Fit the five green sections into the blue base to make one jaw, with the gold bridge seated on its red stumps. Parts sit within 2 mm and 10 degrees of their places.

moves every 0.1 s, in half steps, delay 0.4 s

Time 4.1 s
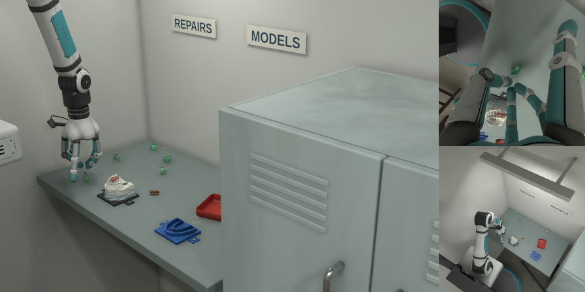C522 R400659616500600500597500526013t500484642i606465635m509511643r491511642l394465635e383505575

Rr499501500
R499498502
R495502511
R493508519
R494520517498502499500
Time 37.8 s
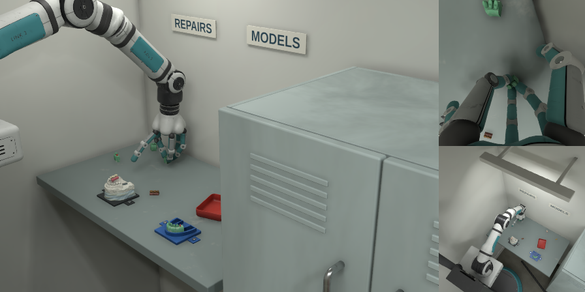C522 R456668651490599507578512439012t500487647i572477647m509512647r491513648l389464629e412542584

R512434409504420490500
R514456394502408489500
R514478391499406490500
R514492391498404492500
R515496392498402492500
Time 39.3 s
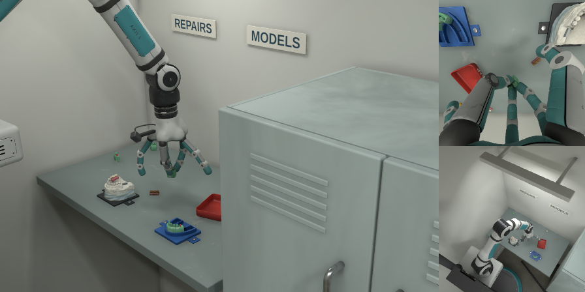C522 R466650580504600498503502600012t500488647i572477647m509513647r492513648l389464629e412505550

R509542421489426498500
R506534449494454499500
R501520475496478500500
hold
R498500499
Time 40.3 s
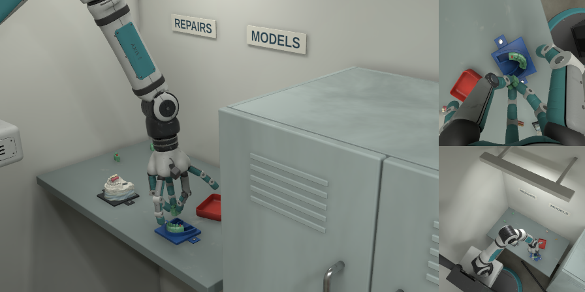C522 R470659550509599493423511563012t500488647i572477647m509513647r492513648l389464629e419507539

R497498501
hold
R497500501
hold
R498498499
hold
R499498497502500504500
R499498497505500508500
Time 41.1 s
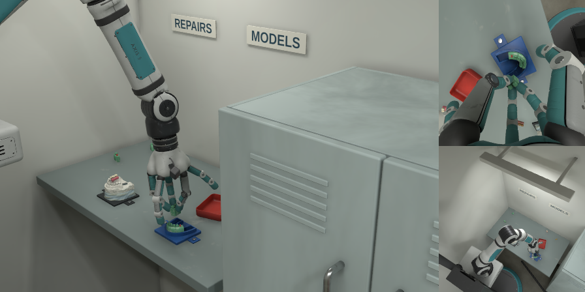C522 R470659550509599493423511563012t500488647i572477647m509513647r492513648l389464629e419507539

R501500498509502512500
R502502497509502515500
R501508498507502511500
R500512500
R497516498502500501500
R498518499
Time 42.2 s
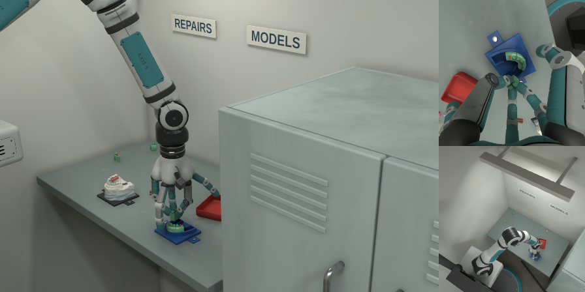C522 R470663550498600500423499564012t500488647i572477647m509513647r492513648l389464629e424511537

hold
hold
hold
hold
Rt500495500i491503501m502503500r498503500
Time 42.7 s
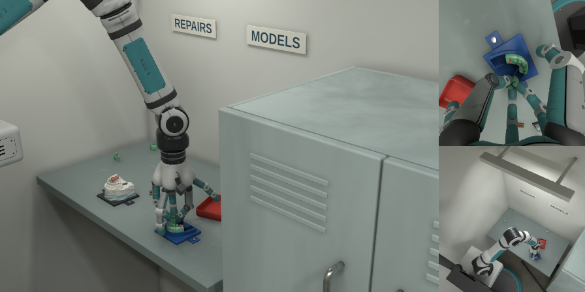C522 R470666550498600500423499564012t500488647i572477647m509513647r492513648l389464629e425513537

hold
Rt500495500i491503501
Rt500494500i493502500m502503500r498503500
Rt500494500i495502500m503503500r497503500
Rt500494500i496501500m503503500
Rt500495500i496501499m503503500r497503500
Rt500497500
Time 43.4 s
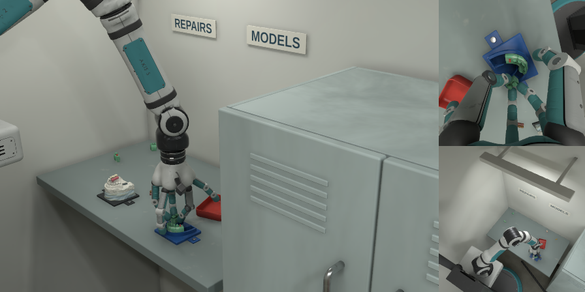C522 R470666550498600500423499564019t500484647i564479648m510515647r490515648l389464629e425514537

Rr498502499
hold
hold
hold
R498490499
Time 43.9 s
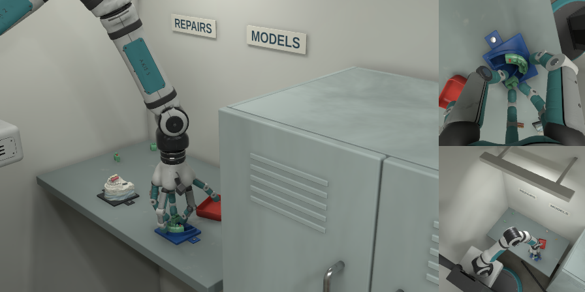C522 R470666550498600500423499564031t500476647i557481647m514519647r487519647l389464629e425514537

R498476499
R497454501500502500500
R495438508500504500500
R483434532500518500500
R467444560500532500500
R450464591500548500500
R439484613502560501500
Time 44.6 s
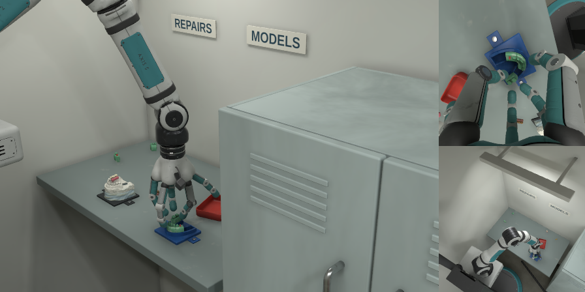C522 R470661550498600500424499564032t500476647i556482647m514519647r486520646l389464629e422510537

R434496621502566501500
R436498622502568504500
R436500622502568504500
R436500622503568502500
R435498624503568502500
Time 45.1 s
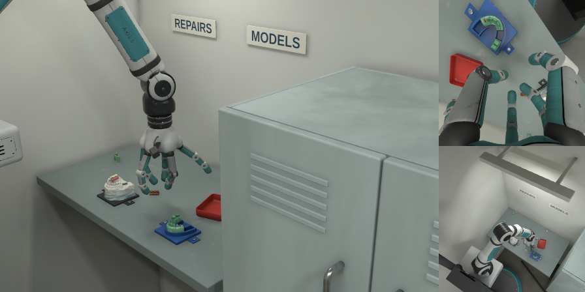C522 R460650569499600501450499587032t500476647i556482647m514519647r486520646l389464629e411502544

R435498624502568504500
R436500622502568504500
R436500622502568504500
R436502622502568504500
R438508622502566504500
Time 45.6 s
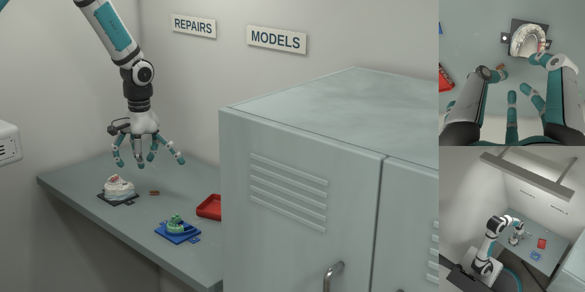C522 R443649603498600503511498599032t500476647i556482647m514519647r486520646l389464629e402503561

R442526612502562504500
R448542599501556506500
R465540568502538504500
R483528534503520502500
R495512511
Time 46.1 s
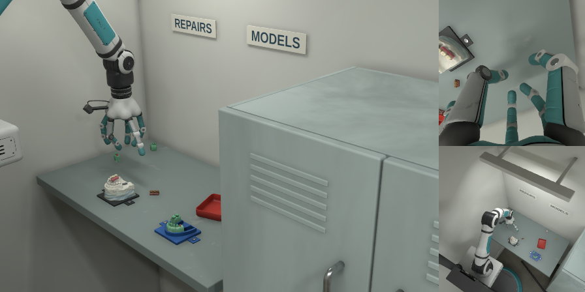C522 R424651640498600504572499570032t500476647i556482647m514519647r486520646l389464629e391514580

R500504500502502501500
hold
hold
hold
hold
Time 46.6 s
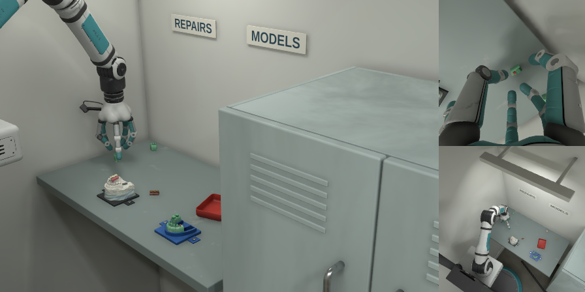C522 R417659653497600506586500550033t500476647i556482647m514519647r486520646l389464629e390521587

hold
R503496495
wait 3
R493502507
R488508516
R489518514500502500500
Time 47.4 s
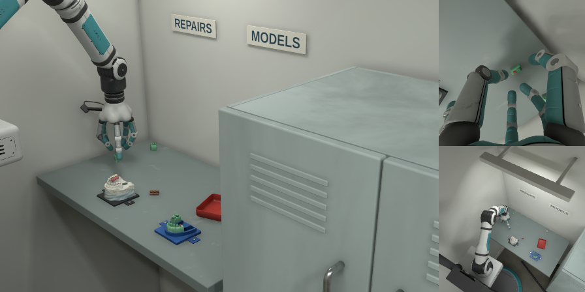C522 R417659653496600506587500550033t500476647i556482647m514519647r486520646l389464629e390521587

R494528506
R500532500
R501530498
R499520497
R499512497
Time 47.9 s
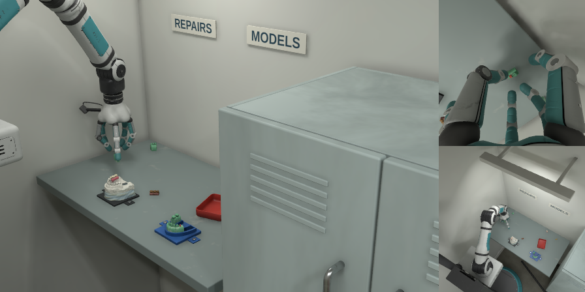C522 R415662656496600506587500549033t500476647i556482647m514519647r486520646l389464629e389525589

hold
hold
hold
hold
hold
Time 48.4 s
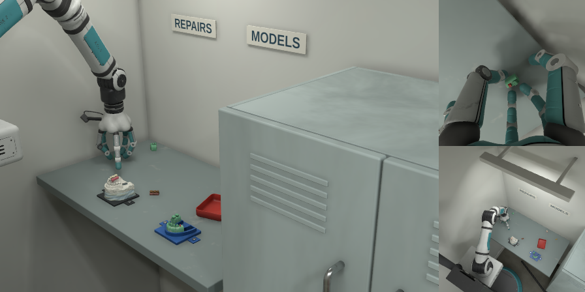C522 R415668656496600506587500549033t500476647i556482647m514519647r486520646l389464629e390529591

Rt500505501m498497500r502497500
hold
Rt500505501m498497500r502497500
Rt500506500m498497500r502497500
Rt500507499m497496499r502497500
Rt500507499m497496499r502497500
Rt500504499m497496499r502497500
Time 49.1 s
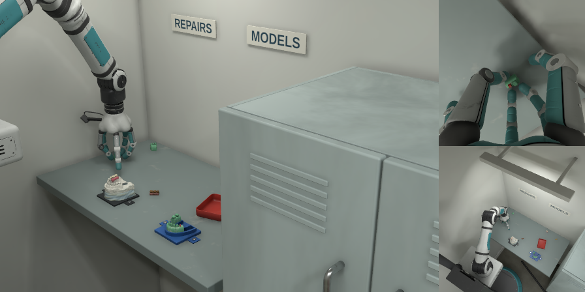C522 R415669656496600506587500549026t500480648i556482647m513517647r487518647l389464629e390529591

Rm497496499r502496500
Rt500503499m497495499r503496499
Rt500504498m497495498r503496499
Rt500505498m497495498r504495498
Rt500506497
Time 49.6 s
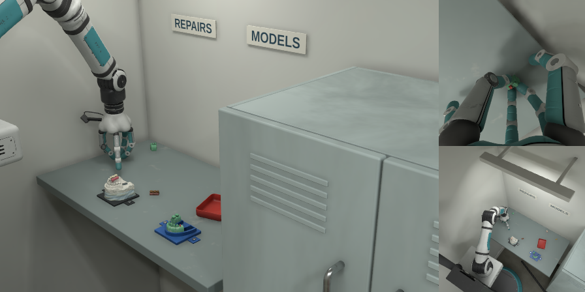C522 R415669656496600506587500549015t500487647i556482647m510513647r490514647l389464629e390529591

R499498497t500507496r503496498
R499490497r502496498
R501480494
R508458484500504500500
R516440467500512500500
R532434437500524500500
R548440407498534499500
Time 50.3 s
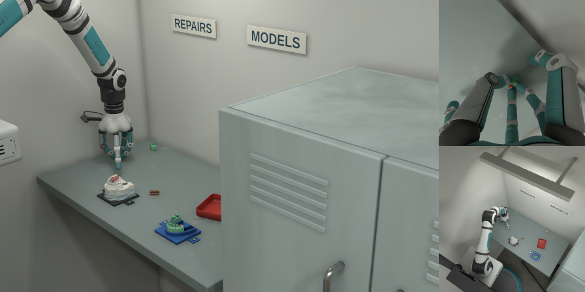C522 R415667656496600506587500549013t500487647i556482647m509512648r491513647l389464629e390527590

R559460390498540499500
R563480384497542501500
R564494382497544501500
R564498382498544499500
R562498381498544499500
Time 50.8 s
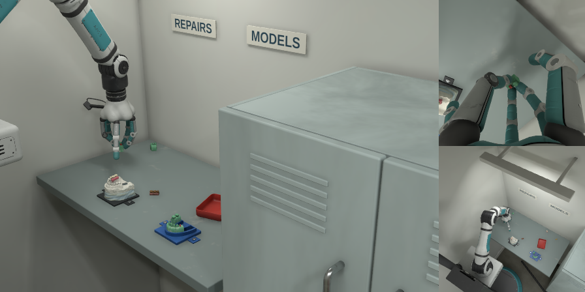C522 R422654644498600506594500534013t500487647i556482647m509512648r491513647l389464629e392514581

R562498381498544499500
R562498381500544500500
R562498381500542500500
R564498382498544499500
R562500381498544499500
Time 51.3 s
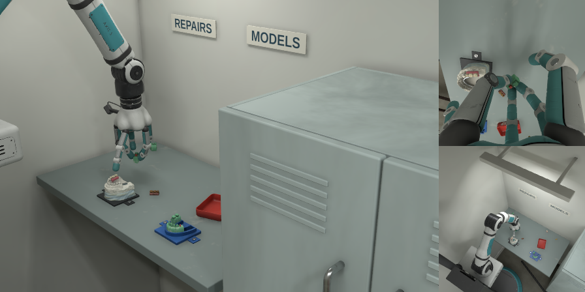C522 R439652612500600506600500494013t500487647i556482647m509512648r491513647l389464629e400506565

R562498381499544497500
R562498381501544498500
R564500382501544498500
R563504384500542500500
R557518394498538499500
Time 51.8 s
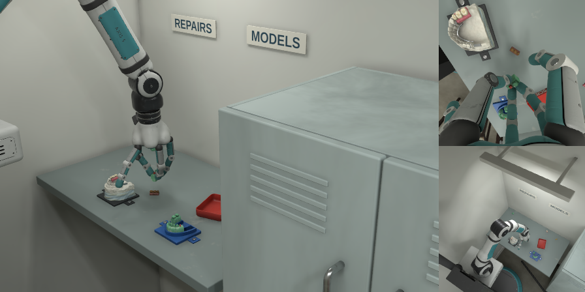C522 R456652580502600505589500455013t500487647i556482647m509512648r491513647l389464629e409502549

R548532407498534499500
R532532437499524497500
R516522467501512498500
R505510489
R499502497498502499500
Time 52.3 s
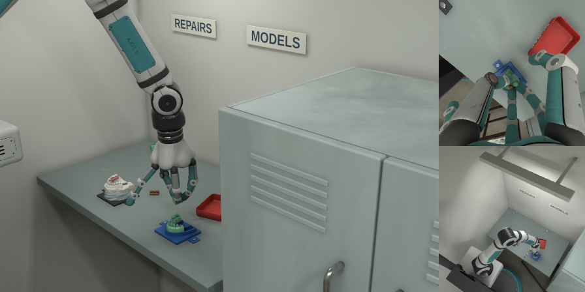C522 R473654549505600505564501423013t500487647i556482647m509512648r491513647l389464629e418505533

hold
hold
hold
hold
hold
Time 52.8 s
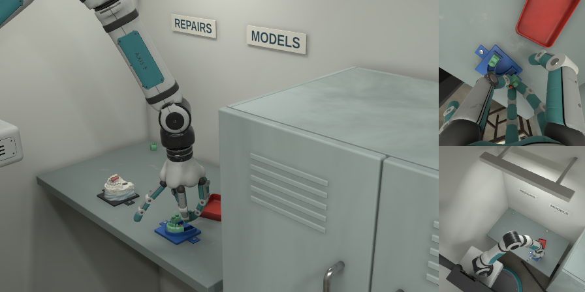C522 R478659540506600505555501416013t500487647i556482647m509512648r491513647l389464629e423509529

R496498502
hold
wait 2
R497500501497500498500
R496502502494500494500
R495506504494500494500
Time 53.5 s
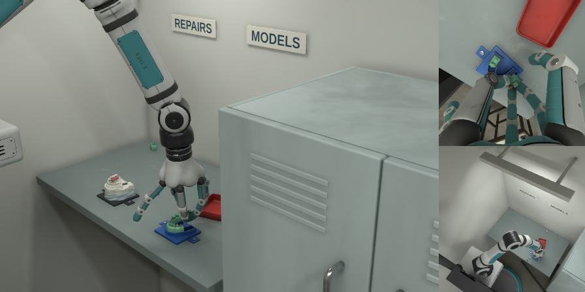C522 R478659541506600504554500416013t500487647i556482647m509512648r491513647l389464629e423509529

R494512501
R497518498
R499520497
R498520499
R498518499
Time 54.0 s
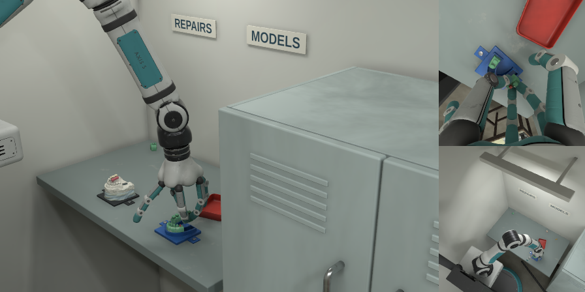C522 R478660541509600501554496416013t500487647i556482647m509512648r491513647l389464629e423509531

R498512499
R497506501
hold
R497500501t500500501
hold
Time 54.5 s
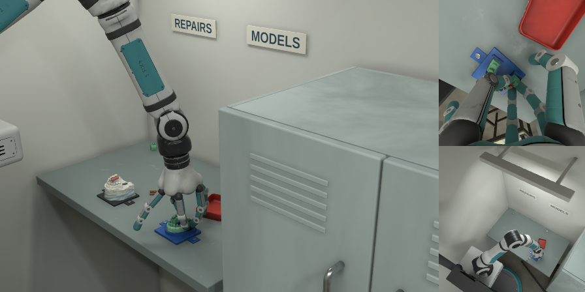C522 R478665541509600501554496416013t500488647i556482647m509513648r491513647l389464629e426512532

Rt500501500
hold
Rt500504497
hold
hold
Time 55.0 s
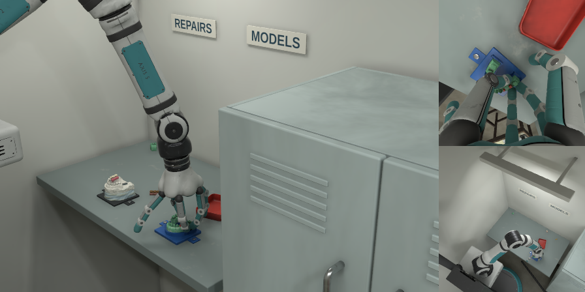C522 R478666541509600501554496416013t500486648i556482647m509512647r491513647l389464629e426513532

Rt500495499m502503500r498503500
hold
Rt500495499m502503500
Rt500494500m503503500r497503500
Rt500492501m503503500
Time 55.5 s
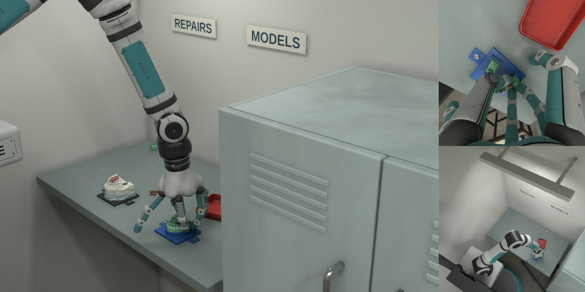C522 R478666541509600501554496416013t500487647i556482647m509512647r491513647l389464629e426513532

Rm503503500r496502500
Rm502503500r495503501
Rr495504502
Rr496505502
Rr499503502
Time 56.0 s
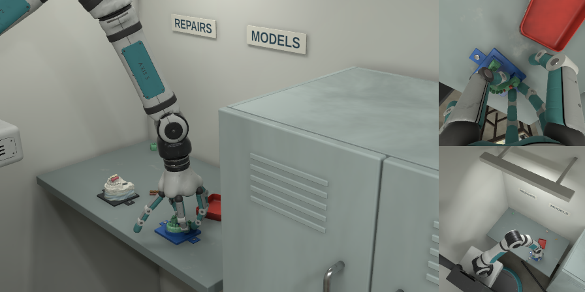C522 R477666541509600501554496416024t500479646i556482647m512516647r489516647l389464629e426513532

Rt500501500r501500500
Rr502499499
Rm501501500
R498492499
R498484499r500500499
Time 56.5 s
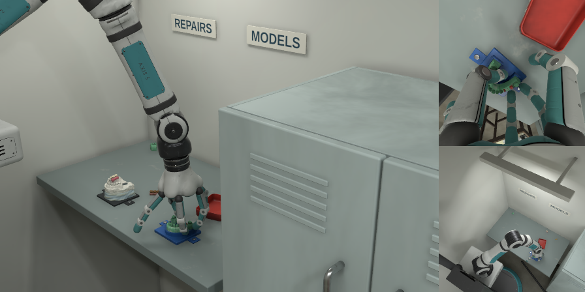C522 R477666541509600501554496416033t500475647i556482647m514519647r484521649l389464629e426513532

R498472499
R498462499
R498468499
R501480498
R501490498m500500499
hold
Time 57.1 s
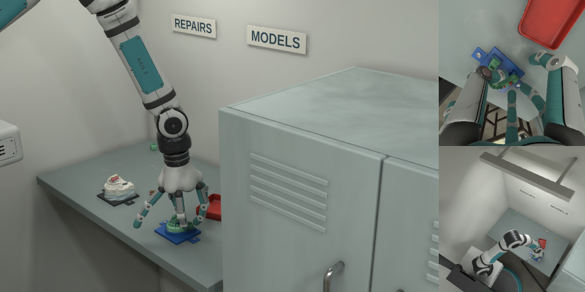C522 R478662541509600501554496416033t500476647i556482647m514520647r486519647l389464629e425511531

hold
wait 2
Ri508497500l506502505
Ri509497500l508502506
Ri509497499l508502506
Ri509497499l508503506
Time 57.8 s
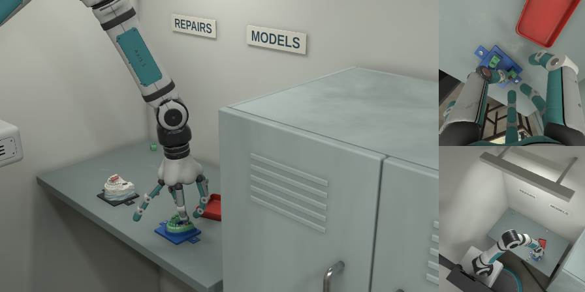C522 R478659541509600501554496416033t500476647i556482647m514520646r486520647l389464629e422508531

Ri509497499l508503505
Ri509497498l508503505
Ri509497498l508503505
Ri509497498l509503505
Ri509497498l509503504
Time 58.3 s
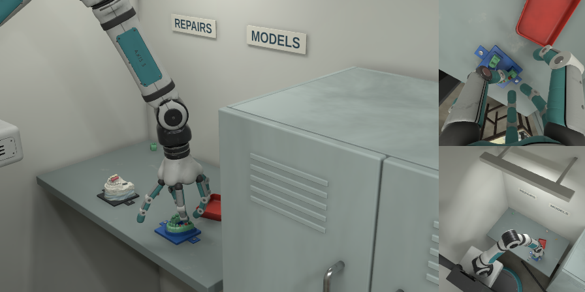C522 R478659541509600501554496416033t500476647i567478646m514520646r486520647l398467636e422508531

Ri509497497l509503504
Ri509497497l509503504
Ri509497497l509503503
R497498501i513496494l515505504
R495490508498496499500i512496495l513504503
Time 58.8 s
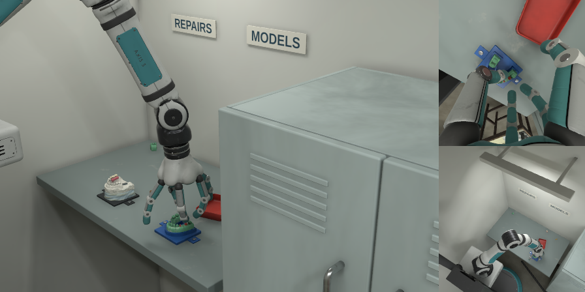C522 R478659541509600501554496416033t500476647i581474644m514520646r486520647l410471643e422508531

R492480521498488499500i510497495l512504502
R483468553498468499500i507498497l509503501
R476464584497450501500i506498497l507502500
R470474609497436501500i505498498l506502499
R467488621498428499500i505498497l506502499
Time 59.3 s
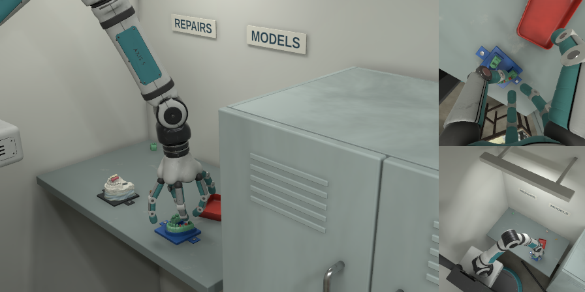C522 R477657542509600500556495417033t500476647i597468637m514520646r486520647l427476649e421507531

R464496626497426498500i505499497l505502499
R464498626497426498500i505499497l506502499
R465498624498426499500i505499497l505501499
R466500623498426499500i505498497l504501499
R465500624498426496500
